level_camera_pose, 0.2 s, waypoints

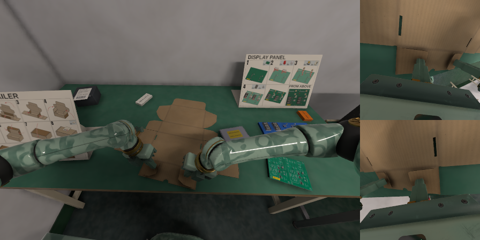R 28 524 201, -39 92 8, 90 40 -19, 0. L -112 524 235, 38 92 -9, 89 -39 -22, 0. Base. Camera 1349, 0 73 68, 100 0 0
R507631300461592508590540481000 L472631309538592491589461478000 B500500500

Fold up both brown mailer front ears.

R507632300460591509589541481000 L472632309540591490589459478000
